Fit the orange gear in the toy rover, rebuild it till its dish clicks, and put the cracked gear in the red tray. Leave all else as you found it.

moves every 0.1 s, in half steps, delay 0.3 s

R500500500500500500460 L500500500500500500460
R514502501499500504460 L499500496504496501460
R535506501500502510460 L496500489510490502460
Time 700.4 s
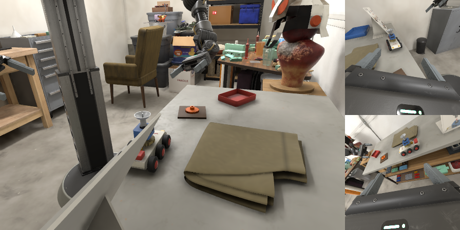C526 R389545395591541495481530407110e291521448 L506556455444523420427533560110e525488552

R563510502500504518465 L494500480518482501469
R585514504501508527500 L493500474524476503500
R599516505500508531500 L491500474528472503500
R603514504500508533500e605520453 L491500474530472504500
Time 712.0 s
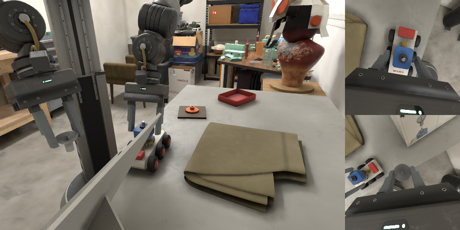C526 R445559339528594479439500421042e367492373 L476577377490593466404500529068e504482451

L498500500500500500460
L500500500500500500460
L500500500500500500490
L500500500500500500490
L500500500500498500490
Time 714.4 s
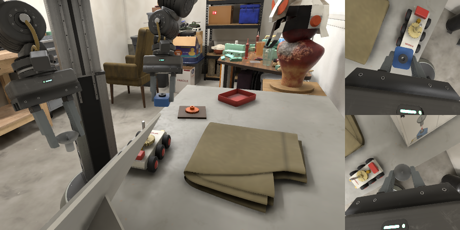C526 R445559339528594479439500421042e367492373 L489564402495593464401500513043e529477472

L513596525500496500500
L504586511
L499570504
L498546500
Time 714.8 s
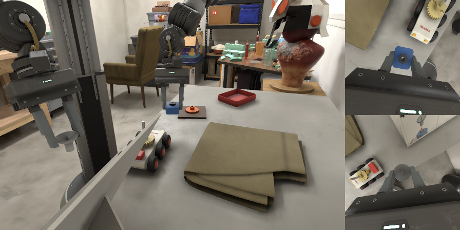C526 R445559339528594479439500421042e367492373 L496578414498594465400500506043e532484483

L500528500
hold
hold
hold
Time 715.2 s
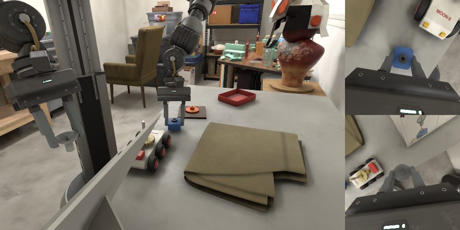C526 R445559339528594479439500421042e367492373 L497593416498594465400500505043e527492484

hold
L500502500500500500514
hold
hold
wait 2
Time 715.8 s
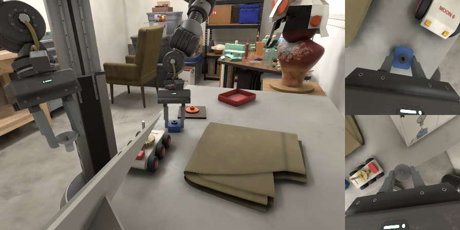C526 R445559339528594479439500421042e367492373 L497594416498593465400500505043e526493484

hold
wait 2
L500474500
L498448498
L496422489500498500500
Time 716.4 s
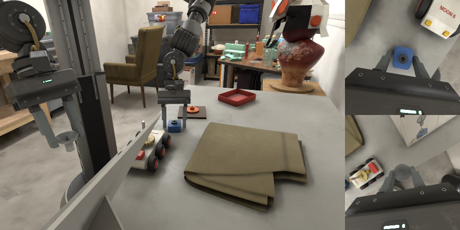C526 R445559339528594479439500421042e367492373 L497595416498594465400500505057e526493484

L489410482500494500500
L484400466500490500500
L477404453502488500500
L464420434502486500500
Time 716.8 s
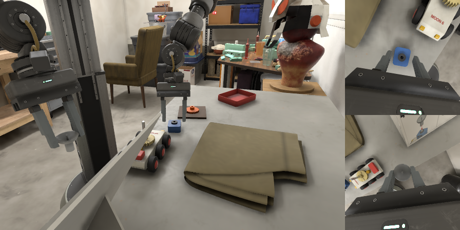C526 R445559339528594479439500421042e367492373 L496586415498593464400500505057e529489484

L452440421502484500500
L444466414504484501500
L440486411504484499500
L441500417504486499500
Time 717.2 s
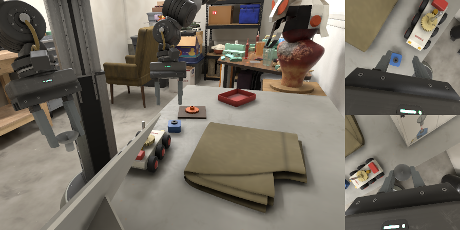C526 R445559339528594478439500421042e367492373 L492568407501593464400500497057e529481476

L449502429502488500500
L464502452500492500500
L481502474500496500500
L492500488500498500500
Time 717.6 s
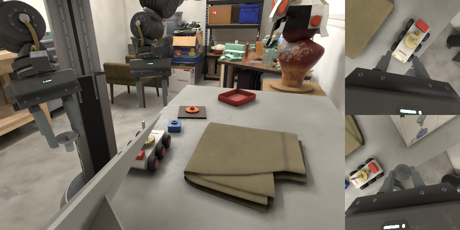C526 R445559339528594479439500421042e367492373 L481564390504594467401500487057e515479458

L497500495
hold
hold
hold
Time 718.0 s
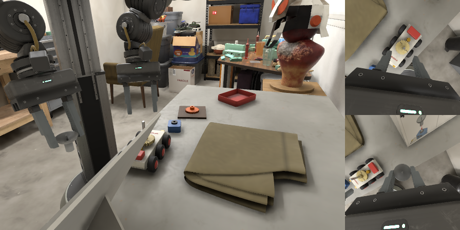C526 R445559339528594479439500421042e367492373 L476564383505595468401500483057e507480452

L500500500
hold
L501508496500500500481
L502522492
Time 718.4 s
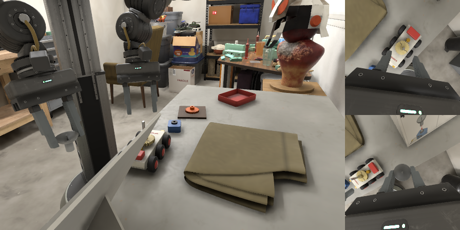C526 R445559339528594479439500421042e367492373 L475564382505595468402500483057e507480452

L501538486
L501550484
L501552482
L503550482
L505540487
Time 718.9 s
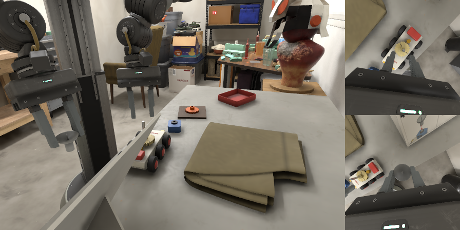C526 R445559339528594479439500421042e367492373 L476568381505595468402500483038e504481451

L502530492
L501516494
L500508498
hold
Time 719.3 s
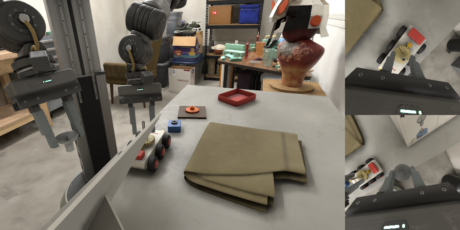C526 R445559339528594479439500421042e367492373 L476578377505595468402500483038e498485450

hold
L500500500500498500462
hold
hold
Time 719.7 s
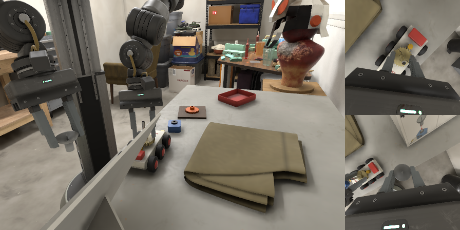C526 R445559339528594479439500421042e367492373 L476580377505595468402500483038e496486450

hold
hold
hold
hold
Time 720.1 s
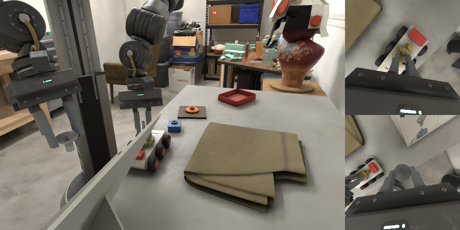C526 R445559339528594479439500421042e367492373 L476580377506595468402500482016e496487449

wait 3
L500476502
L500450502
L500428500
L500422500
L502418502
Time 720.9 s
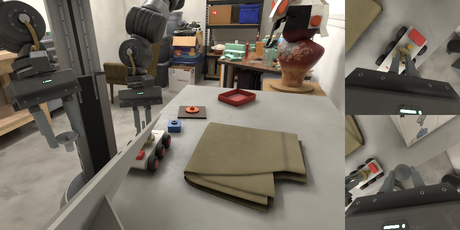C526 R445559338528594479439500421042e367492373 L476578377506595468402500482016e497486450

L505420507
L525440529500494500500
L549464554500488500500e563480535
L567488576502482500500
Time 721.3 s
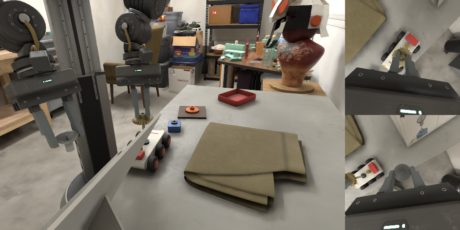C526 R445559339528594479439500421042e367492373 L476563377506594468402500482016e503479449

L573504586502480500500
L577512588500480500500
L575514588500480500500
L575514588500480500500
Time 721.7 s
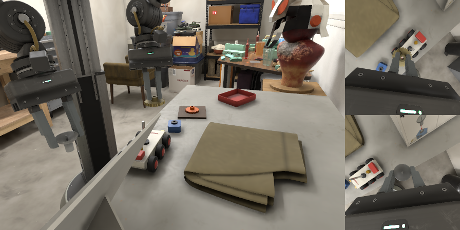C526 R445559339528594479439500421042e367492373 L486556388509594468404500473016e514474455

L575514588502480500500
L575514588502480500500
L575512586500480500500
L575512588500480500500
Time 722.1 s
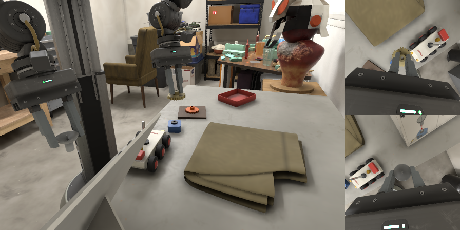C526 R445559339528594479439500421042e367492373 L501559405513594470408500460016e528477470

L575512588500480500500
L575512588500480500500
L575514588500480500500
L575514588500480500500
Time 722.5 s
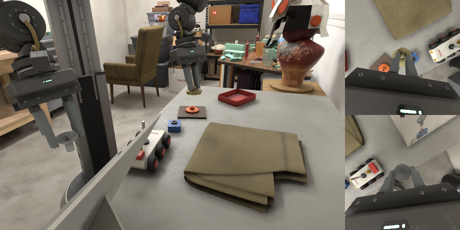C526 R445559339528594479439500421042e367492373 L516561422517594472415500448016e537477488

L575514588500480500500
L575512588500480500500e520478587
L575512588500480500500
L575512588500480500500
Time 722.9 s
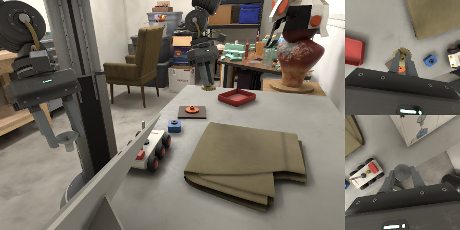C526 R445559339528594479439500421042e367492373 L530564440520595475422500437016e544476506

L573514588500482500500
L575518588500484498500
L571526585500486500500
L567538582500490500500
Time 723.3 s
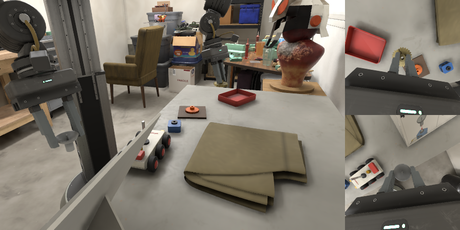C526 R445559339528594479439500421042e367492373 L545566457524595478432500427016e547472523

L564544578500492500500
L551542561
L537532542
L518518524
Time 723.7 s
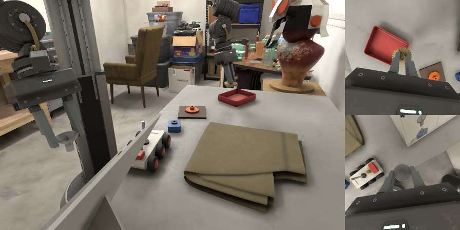C526 R445559339528594479439500421042e367492373 L559572473525595480438500421016e547470537

L506506509
hold
hold
hold
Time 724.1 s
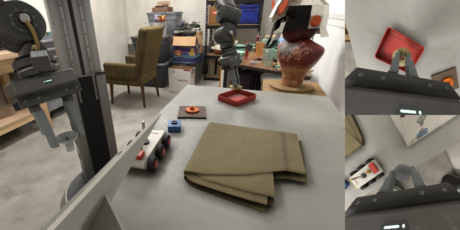C526 R445559339528594479439500421042e367492373 L565578481526595480439500421016e545470542

L502522498
L504544499
L502560500
L502560500
L500546500
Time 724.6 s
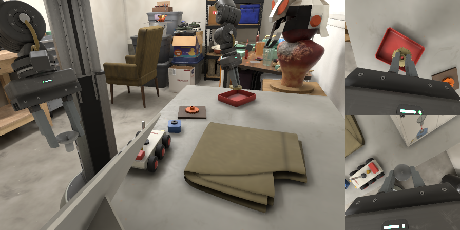C526 R445559339528594479439500421042e367492373 L566579481526595480439500420016e545471542

L500528502
L500510502
hold
hold
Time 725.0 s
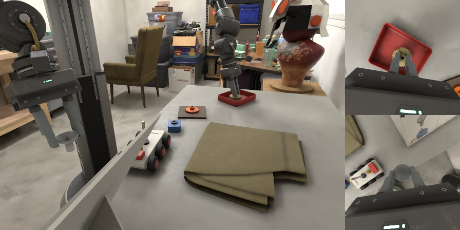C526 R445559339528594479439500421042e367492373 L566591481526595480439500421016e543478537

hold
L500502500500500500514
hold
hold
hold
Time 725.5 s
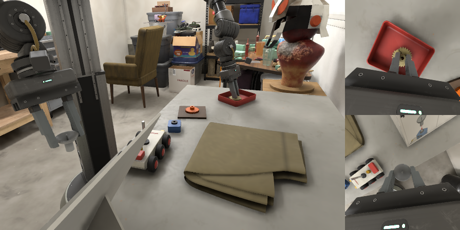C526 R445559339528594479439500421042e367492373 L566592481526595480439500421016e543479537

hold
hold
L500474500500500500508e509476504
L498448500e513462517
L491420494500502500500e515448527
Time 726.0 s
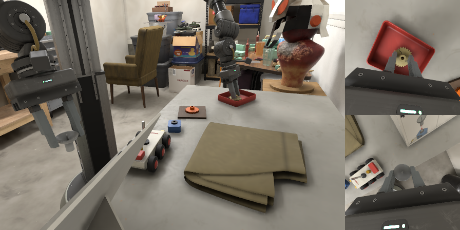C526 R445559339528594479439500421042e367492373 L566592481526595480439500421030e543479537

L476412487500508500500
L446430473500516500500
L419462458500524500500
L400488448502528502500
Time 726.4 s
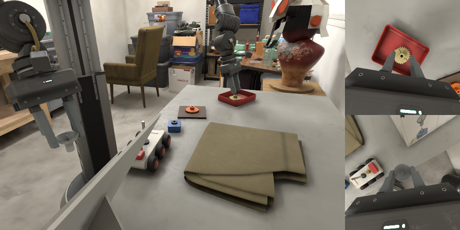C526 R445559339528594479439500421042e367492373 L566584481526594480439500421038e545473540

L395502445502530502500
L393506444502530500500
L392508446502532500500
L394506447500532502500e495528442
